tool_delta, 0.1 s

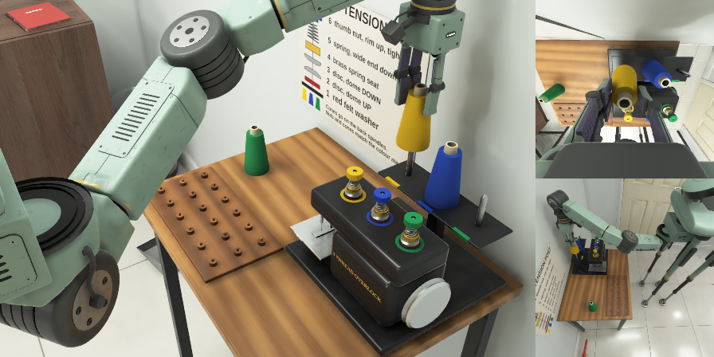R 229 438 800, 0 100 0, 51 0 -86, 40. Base. Camera 715, -2 59 80, 100 3 0

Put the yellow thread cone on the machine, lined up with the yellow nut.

R501500507500500500492 B500500500
